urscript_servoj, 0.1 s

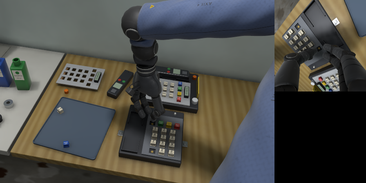R joints 118 22 -122 111 -73 21 118, 674 -114 81, -10 -17 -98, 57 80 -20, 17, tips 0 -21 177, 15 19 178, -15 19 178. Torso joints 577. Base. Camera 63 -184 806, 69 13 -71, 25 -97 6
servoj([2.0538, 0.3835, -2.1233, 1.9372, -1.2714, 0.3750, 2.0611])
rq_move(226)
set_thumb([0.000, -0.021, 0.177])
set_index([0.015, 0.019, 0.178])
set_middle([-0.015, 0.019, 0.178])
set_torso([0.577])
set_base([0.000, 0.000, 0.0000])

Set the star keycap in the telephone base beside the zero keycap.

servoj([2.0473, 0.3126, -2.0909, 1.9364, -1.2337, 0.3592, 2.0311])
rq_move(227)
set_torso([0.578])
set_base([0.000, 0.000, -0.0002])
